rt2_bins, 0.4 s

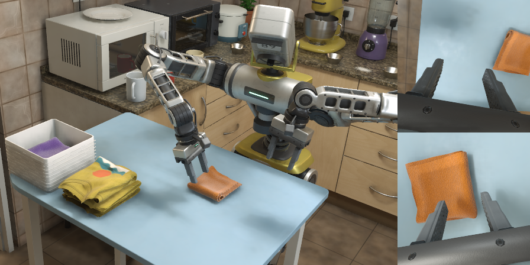R 415 -7 74, -19 26 -95, 98 4 -18, 50. L 334 219 180, 11 -14 -98, 4 -99 15, 60. Base. Camera 1507 774 906, -72 -52 -46, -61 79 6

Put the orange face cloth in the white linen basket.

0 130 127 126 130 131 128 138 128 128 128 128 128 128 117 128 128 128
